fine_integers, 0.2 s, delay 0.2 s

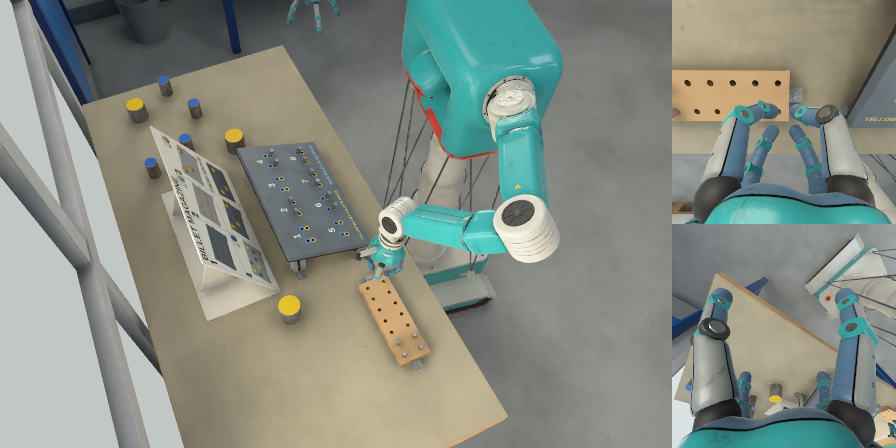R 322 -399 215, 0 0 -100, 0 100 0, 126, tips 0 -73 123, 72 0 123, 0 72 123, -72 0 123. L 351 392 78, 15 3 -99, 81 -57 11, 22, tips 0 17 123, 18 0 123, 0 -18 123, -17 0 123. Base. Camera 625 998 1303, -14 -52 -84, -97 26 0
32185,-39862,21537,2,-31400,-6,12610,0,-7256,12322,7237,0,12328,0,7238,12327,-7237,0,12328,35144,39199,7772,27388,14272,2234,2177,0,1747,12332,1782,0,12336,0,-1770,12291,-1741,0,12275,0,0,0

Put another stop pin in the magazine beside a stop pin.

32210,-39875,21531,3,-31409,0,12610,0,-7253,12323,7235,0,12329,0,7235,12329,-7235,0,12329,32850,49190,7613,27754,14355,748,2176,0,1757,12332,1793,0,12332,0,-1758,12294,-1752,0,12271,-3,3,-3
